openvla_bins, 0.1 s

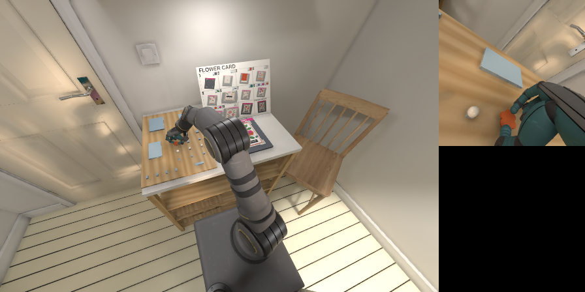R -220 -12 745, 0 64 77, -98 -16 13, 12, tips 14 21 91, 15 54 92, 6 37 56. Base. Head -18 50. Camera 579, 0 -64 -77

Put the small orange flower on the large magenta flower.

128 126 126 128 128 128 0 128 128 128 128 128 128 128 129 127 128 128 128 128 128
